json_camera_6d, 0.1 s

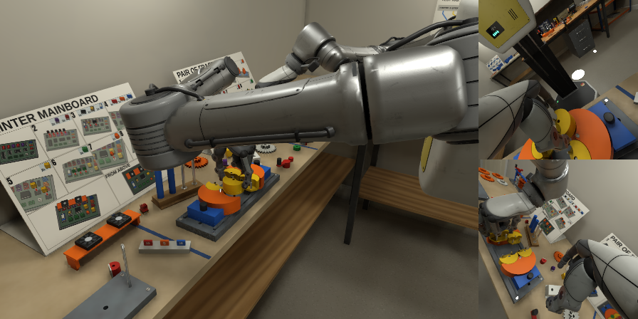R 86 -119 1013, 0 89 45, -99 -5 10, 41, tips 12 11 134, 17 90 135, 7 47 80, -11 44 71. L -12 50 875, -1 89 45, -86 -24 45, 33, tips 13 -15 134, 16 -80 135, 7 -49 68, -11 -47 60. Base. Camera 533, 0 -89 -45
{"right": {"position": [0.086, -0.119, 1.013], "rotation": [-0.111, 0.448, -0.887, -0.994, -0.046, 0.101], "gripper": 0.041, "thumb": [0.012, 0.011, 0.134], "index": [0.017, 0.090, 0.135], "middle": [0.007, 0.047, 0.080], "ring": [-0.011, 0.044, 0.071]}, "left": {"position": [-0.012, 0.050, 0.875], "rotation": [-0.507, 0.383, -0.772, -0.862, -0.236, 0.449], "gripper": 0.033, "thumb": [0.013, -0.015, 0.134], "index": [0.016, -0.080, 0.135], "middle": [0.007, -0.049, 0.068], "ring": [-0.011, -0.047, 0.060]}, "base": [0.000, 0.000, 0.000]}

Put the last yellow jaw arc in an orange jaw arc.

{"right": {"position": [0.086, -0.119, 1.013], "rotation": [-0.113, 0.447, -0.887, -0.994, -0.045, 0.104], "gripper": 0.041, "thumb": [0.012, 0.011, 0.134], "index": [0.017, 0.090, 0.135], "middle": [0.007, 0.047, 0.080], "ring": [-0.011, 0.044, 0.071]}, "left": {"position": [-0.012, 0.050, 0.876], "rotation": [-0.514, 0.363, -0.777, -0.857, -0.237, 0.457], "gripper": 0.018, "thumb": [0.014, -0.026, 0.133], "index": [0.017, -0.070, 0.133], "middle": [0.007, -0.048, 0.068], "ring": [-0.011, -0.046, 0.061]}, "base": [0.000, 0.000, 0.000]}
